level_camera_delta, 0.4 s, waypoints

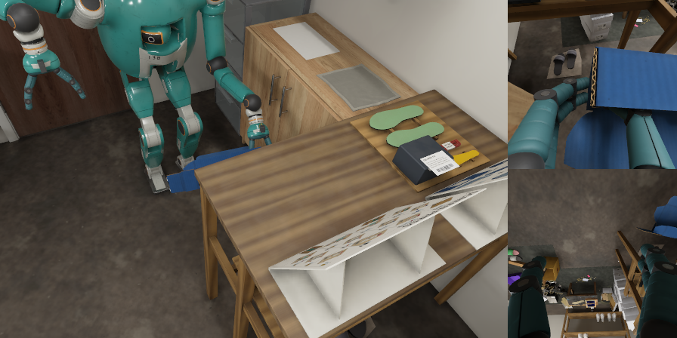R -541 737 906, 8 99 -15, 88 0 47, 126, tips 0 -75 146, 12 74 147, -12 74 147. L 112 1119 1056, 22 64 -74, -96 3 -27, 3, tips 0 10 145, 12 -10 146, -12 -11 145. Base. Camera 1716, 5 74 67, 100 -7 0

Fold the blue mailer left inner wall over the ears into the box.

R500500500t500500500i500499500m500499500 L455447440494521493497t500475485i500519492m500520490 B500500500
